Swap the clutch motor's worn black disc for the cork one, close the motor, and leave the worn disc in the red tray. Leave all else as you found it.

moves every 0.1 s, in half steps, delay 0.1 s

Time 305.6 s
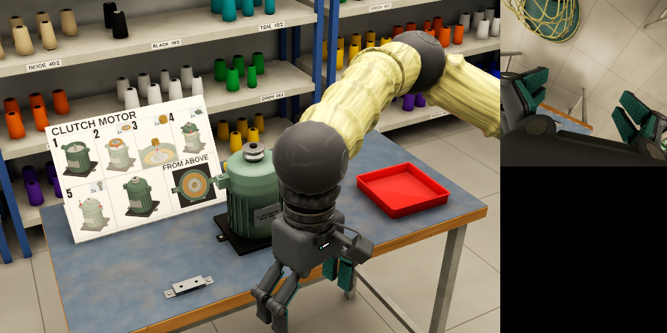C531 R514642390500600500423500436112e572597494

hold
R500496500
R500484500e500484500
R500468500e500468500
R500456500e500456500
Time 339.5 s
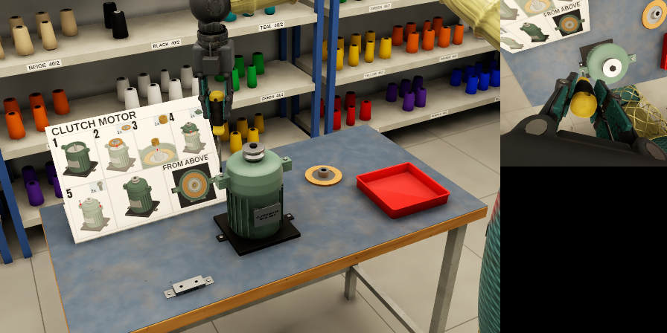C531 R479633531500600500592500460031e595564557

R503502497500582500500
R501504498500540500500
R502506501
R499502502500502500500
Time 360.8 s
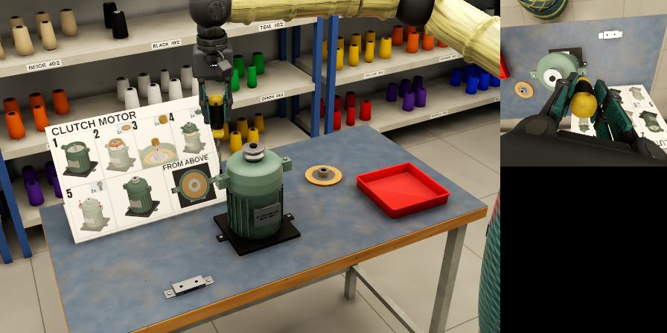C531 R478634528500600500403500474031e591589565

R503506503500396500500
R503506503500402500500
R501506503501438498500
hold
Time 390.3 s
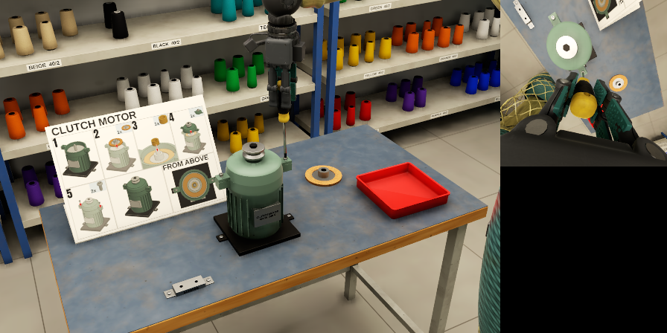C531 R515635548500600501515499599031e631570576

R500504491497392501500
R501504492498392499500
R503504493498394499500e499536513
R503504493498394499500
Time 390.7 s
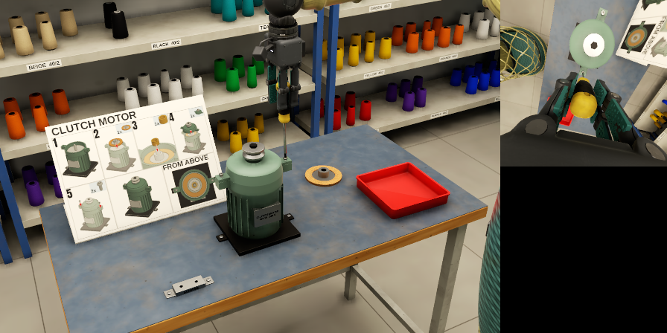C531 R516635546500600501440499580031e631576578

R504506495496392498500
R505506498498392499500
R507506499498394499500
R506506501498396499500e504530511
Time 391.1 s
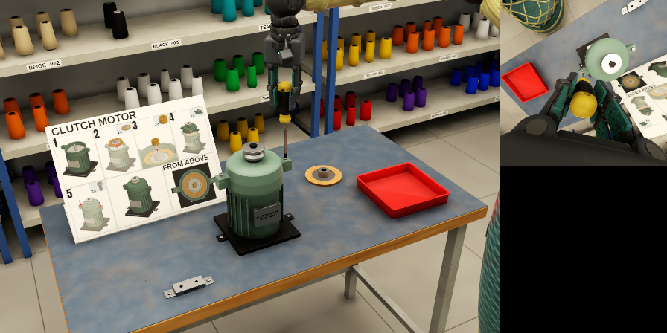C531 R517635545500600500400500503031e631581580

R506506501498398499500
R504506502500398500500
R503506503500396500500
R502506505500396500500e500530509
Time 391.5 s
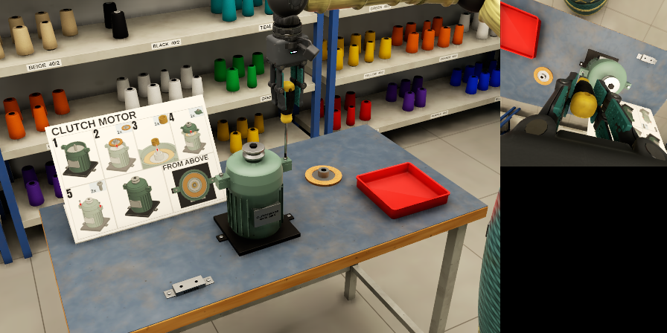C531 R518635546500600500420500440031e631586582

R502506505500420500500
R501506503499460502500
hold
hold
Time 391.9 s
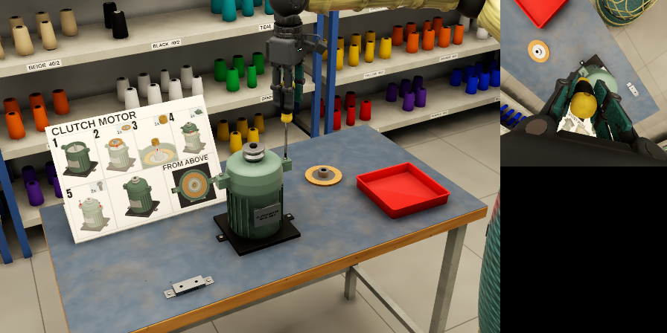C531 R519635547500600500446500416031e632589583

hold
R498494499
R498486499498506499500
R499484497500542500500
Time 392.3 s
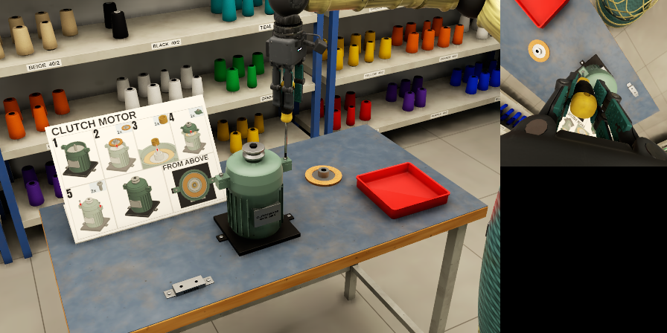C531 R518634547500600500445500416031e632588582

R498492495500582500500
R497498492500598500500
R496498494500600500500e496482494
R495500498500602500500
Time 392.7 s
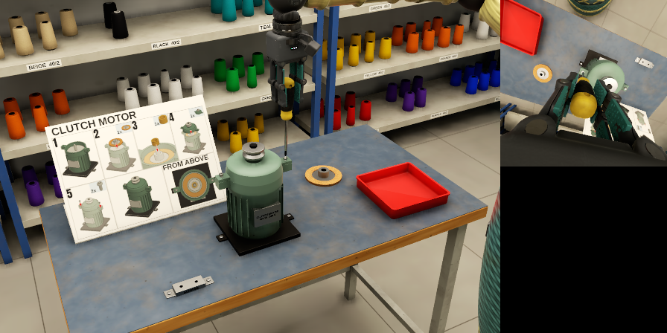C531 R518633546500600500402500478031e631583581

R495498498500602500500
R495498498500602500500
R494498499500604500500
R493498501502606501500e497480492
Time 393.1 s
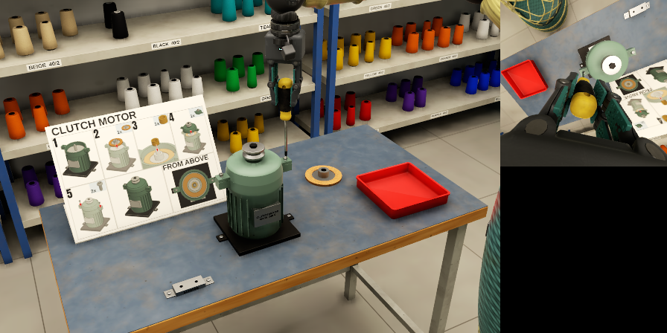C531 R516633546500600500415500553031e631578579

R494498504502606501500
R496500505500606500500
R498498505500606500500
R498498505500606500500
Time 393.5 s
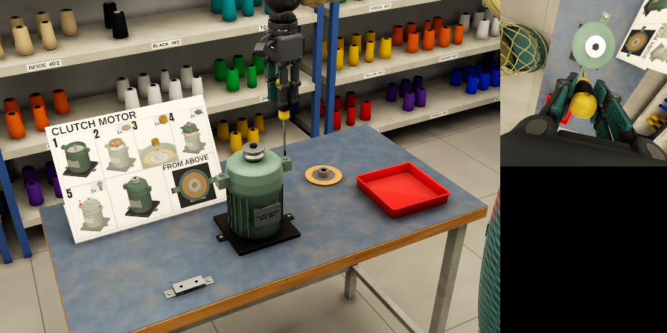C531 R515633547500600500479500598031e631572577

R498498504500608500500
R500500504500608500500e502476490
R502498505502606501500
R504498506502606501500
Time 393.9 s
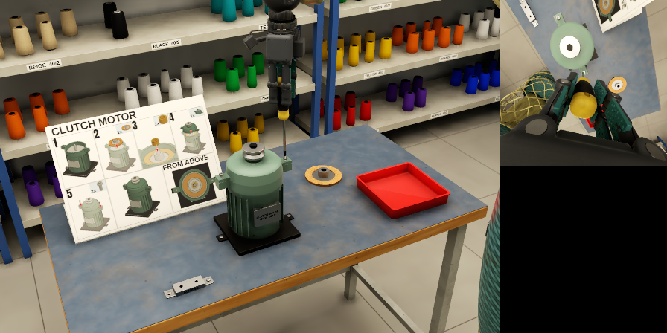C531 R515633548500600500547500588031e632566574

R505498504500606500500
R505498502500606500500e504472486
R505498504500606500500
R505498502500606500500
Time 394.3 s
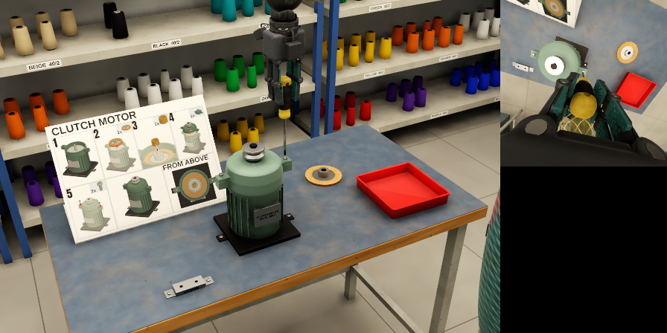C531 R516633549500600499598500518031e633560571

R507498499500606500500
R506498496501608498500
R505500498501608498500e500462476
R503502499500582500500
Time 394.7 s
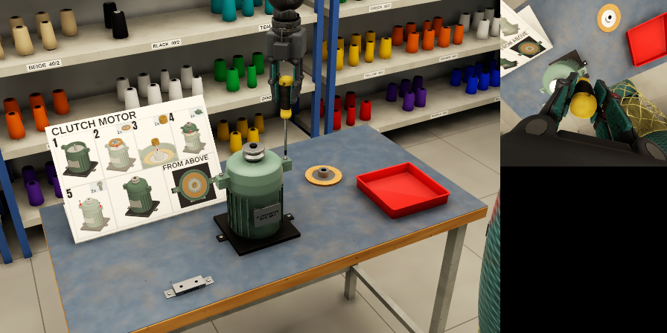C531 R518633549500600500586500450031e633551566

R503504499502540501500
R503504499
R499500497500500500500
R498498499
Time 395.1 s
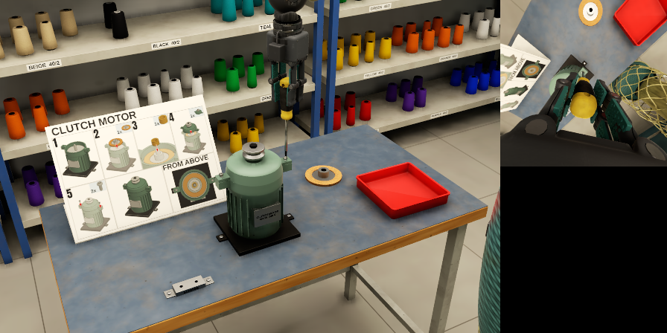C531 R518634549500600500576500435031e633549565

hold
R500500500
R501504498
R499508497
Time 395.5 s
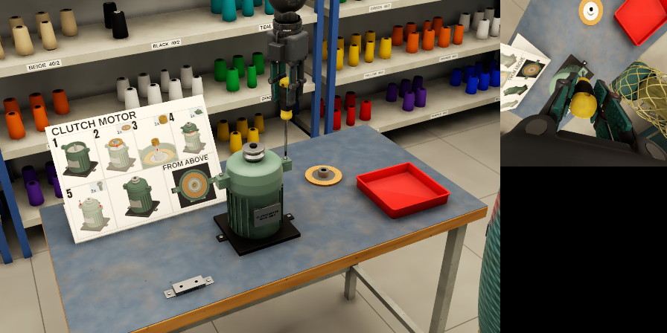C531 R518634549500600500576500436031e633549565

R498510499500476500500
R496506500500434500500
R496504500500404500500
R496504500500394500500e499544526
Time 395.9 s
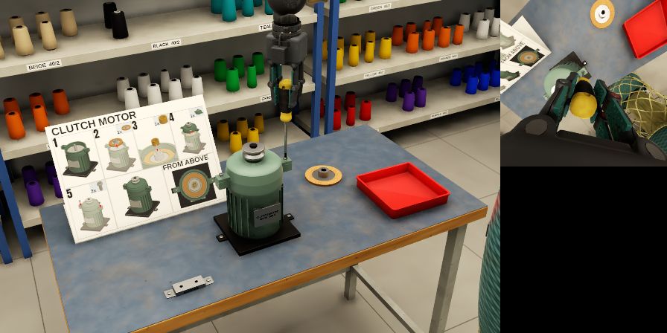C531 R517635549500600500596500472031e633554568

R494504499500392500500
R494504499498392499500
R495504498498392499500
R496504494500392500500
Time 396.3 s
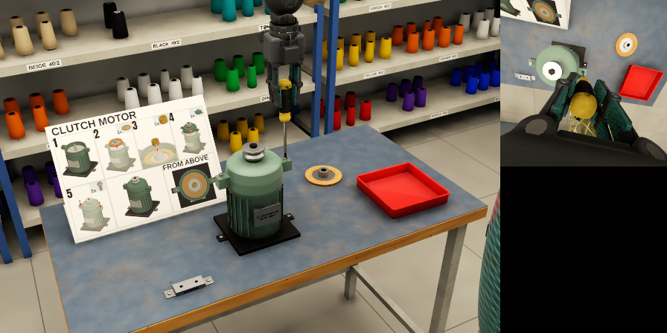C531 R516635549501600500587499550031e632562572

R496504494499392502500e498540519
R496504494497392501500
R498504495497392501500
R499504493497392501500
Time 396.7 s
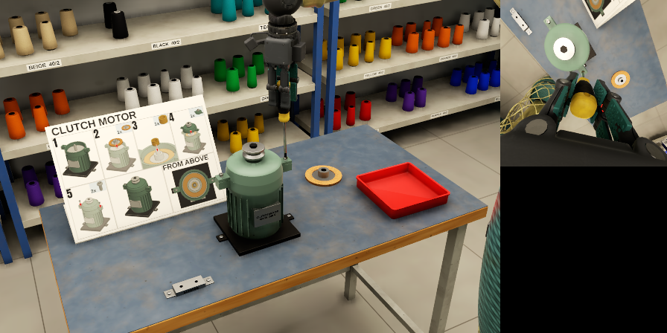C531 R515635547500600501515499599031e631568575

R501504492498394499500
R501504492498392499500e498536514
R502504495498392499500e500538515
R502504495496392498500
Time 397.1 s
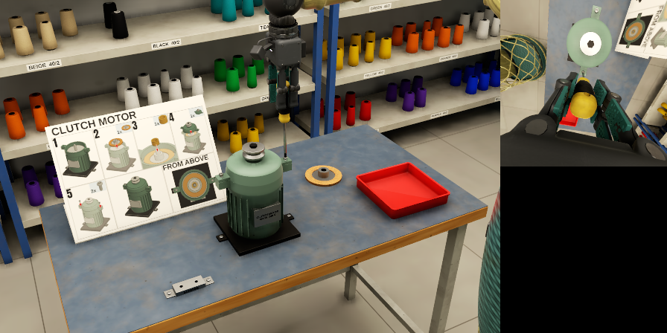C531 R516635546500600501439499580031e631575578

R504504495496392498500
R506504496498392499500
R505504498498394499500
R504504500498396499500e501532512
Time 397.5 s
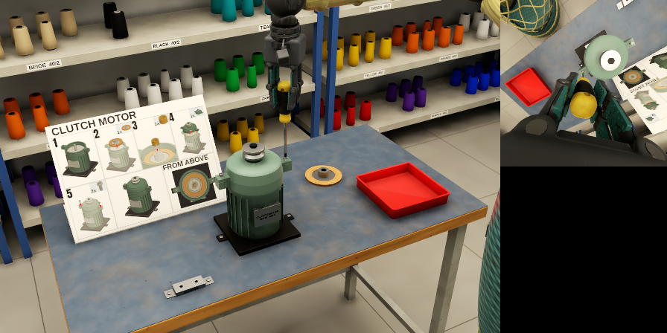C531 R517635546500600500402500522031e631580580

R504504500498398499500
R504504502498398499500
R504504502500396500500
R503506503500396500500
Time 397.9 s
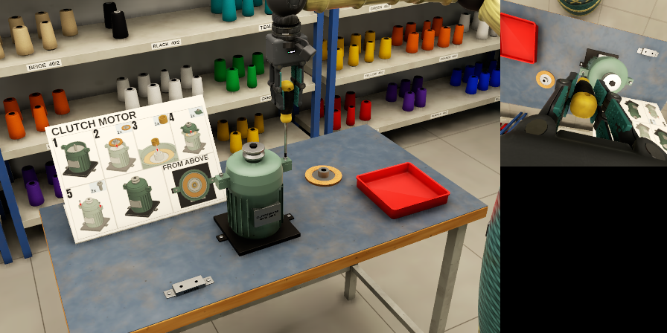C531 R518635546500600500414500448031e631585581

R503506503499404502500e503526508
R501506503499440502500
R500506500500476500500
hold
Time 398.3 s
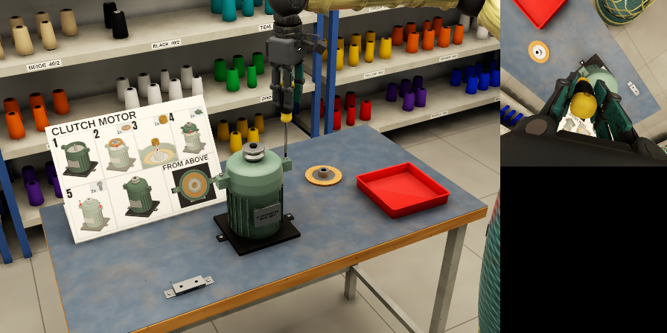C531 R518635547500600501447501415031e631587582

hold
R500494500
R500484500497508501500
R499484497497544501500
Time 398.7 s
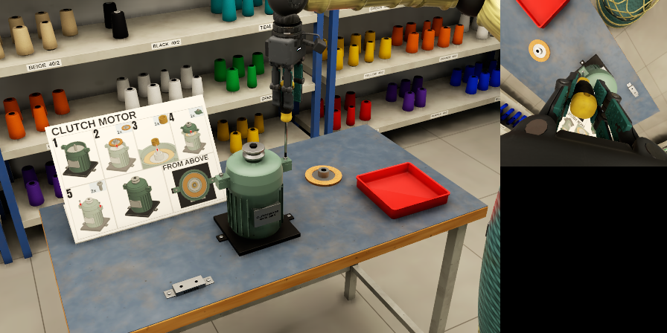C531 R518633547500600500441500419031e632587582

R498494495500580500500
R498498495501598498500e498482495
R495498496500602500500
R495500498500602500500
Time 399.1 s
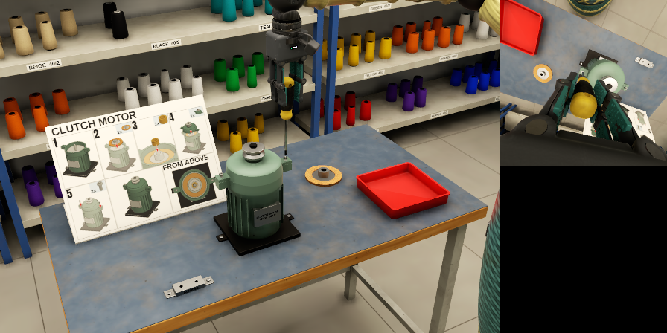C531 R517633546500600500405500470031e631583581

R495498498500600500500
R495498498500602500500e499480493
R496498500502604501500
R495498502502606501500
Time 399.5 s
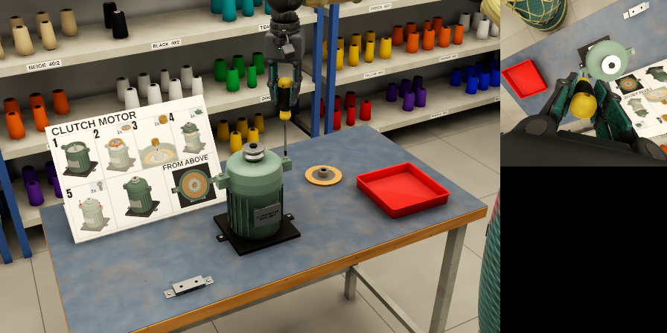C531 R516633546500600500410500544031e631578579

R497498501500606500500
R497498501500606500500e500478491
R498500505500606500500
R498500505500606500500
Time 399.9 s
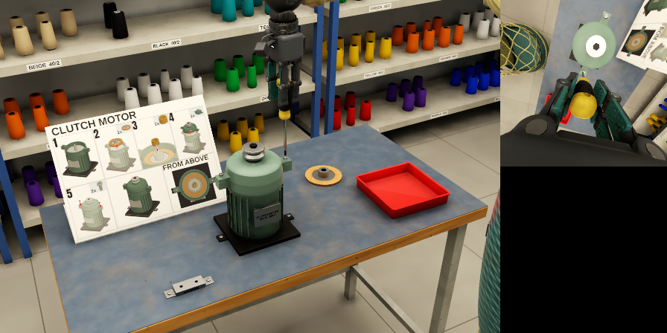C531 R516633547500600500479500598031e631572577

R498498504500606500500
R501498503502606501500
R501498503502608501500e503472488
R502498505500608500500
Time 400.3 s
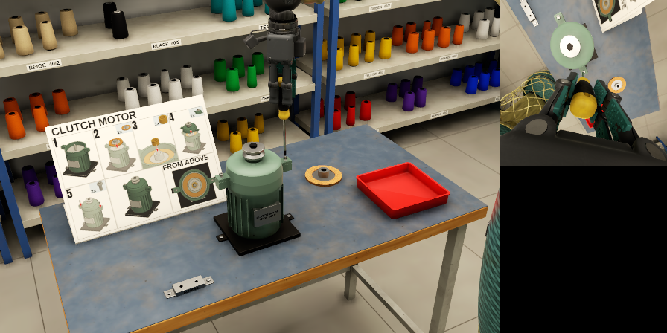C531 R516633548500600500556500583031e632565574

R504500506500606500500
R505498504500606500500
R506498501500606500500
R506498501500606500500e504468482
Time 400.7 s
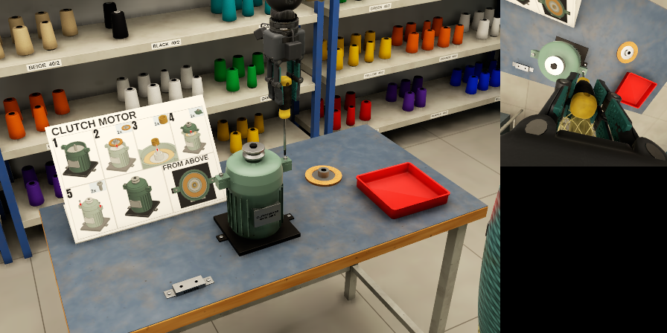C531 R517633549500600500598500518031e633558570

R504498500500606500500
R504498500500606500500
R505498498503606499500
R503500497501584498500
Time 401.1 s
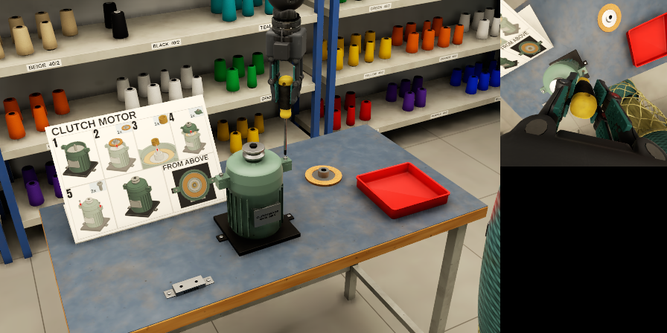C531 R518633549500600500587500450031e633550565

R502504496500540500500
R500506500500510500500e501504503
hold
hold
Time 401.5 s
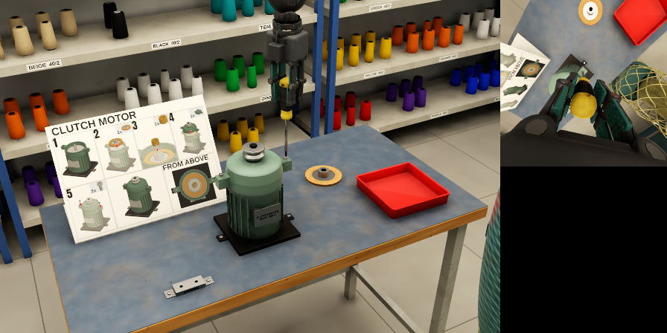C531 R518634549500600500576500435031e633549564

hold
hold
hold
R500506500
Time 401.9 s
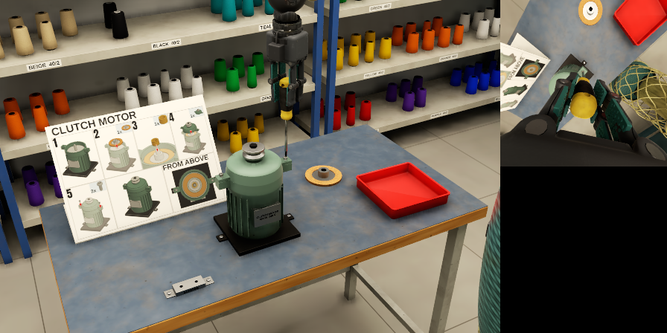C531 R518634548500600500576500435031e633549564

R498510499500494500500
R496508500500456500500
R496504500500416500500
R496504500500396500500
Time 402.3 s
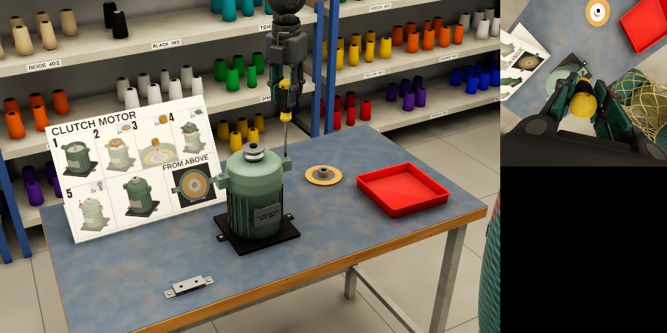C531 R517635549500600500593500462031e633552567

R494504499500392500500
R495504498498392499500e499546526
R495504498497392501500
R496504498497392501500
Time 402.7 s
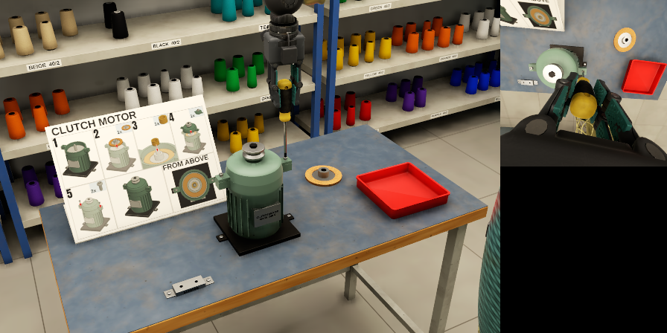C531 R516635548501600500591499541031e632561571

R496504494499392502500
R497504492499392502500
R497504492497392501500
R499504493497392501500e498540519
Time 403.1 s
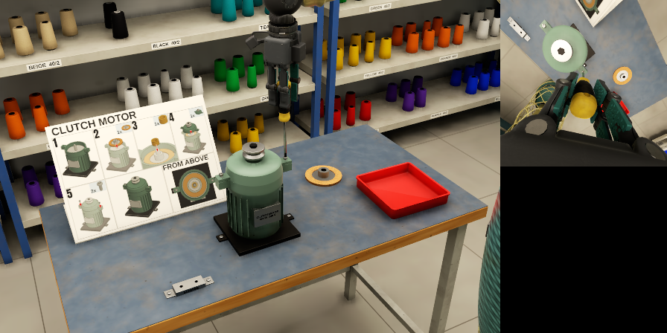C531 R516635548500600501534499594031e631567574

R499504493497392501500
R501504494498392499500
R501504494498394499500
R503504493498392499500
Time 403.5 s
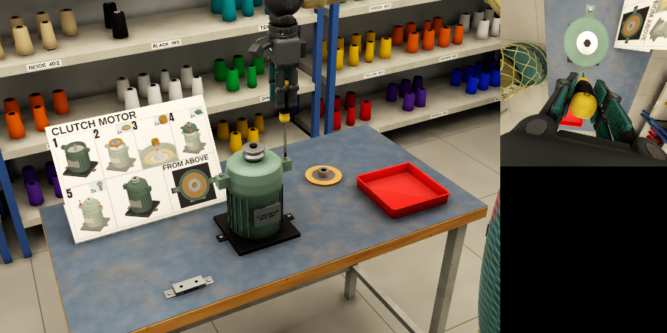C531 R516635546500600501457499590031e631573577

R504504495498392499500e502536514
R505504498496392498500
R505504498496394498500
R505504498498396499500
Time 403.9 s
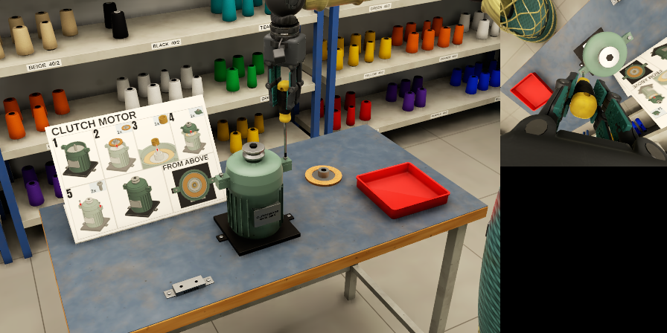C531 R517635546500600500405500532031e631579580

R505504498500396500500
R504506500500396500500
R504506502498396499500e499528508
R503506503498396499500
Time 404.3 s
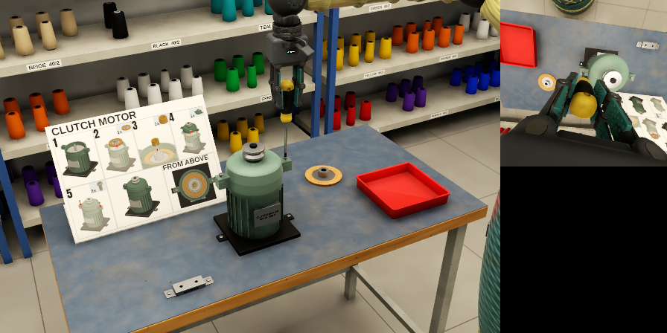C531 R518635546500600500414500448031e632584581

R503506503500396500500
R501506503500420500500
R500506500500460500500e500516504
hold
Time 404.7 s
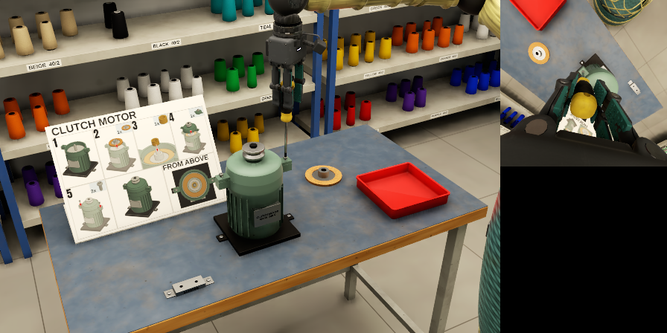C531 R518635547500600500446500416031e632587582

hold
R500494500
R500486500500508500500
R499486497500542500500
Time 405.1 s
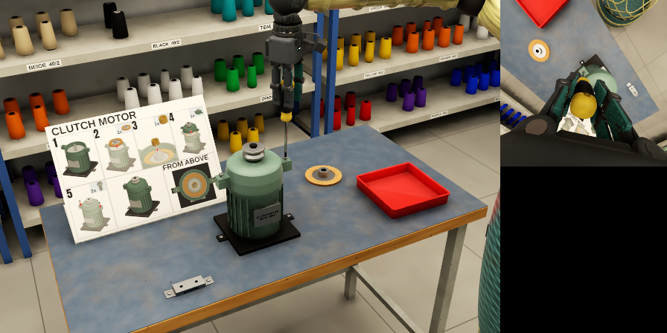C531 R518633547500600500445500417031e632587582

R499492493500580500500
R496496494500598500500
R495498496500602500500e498482495
R495498496500602500500
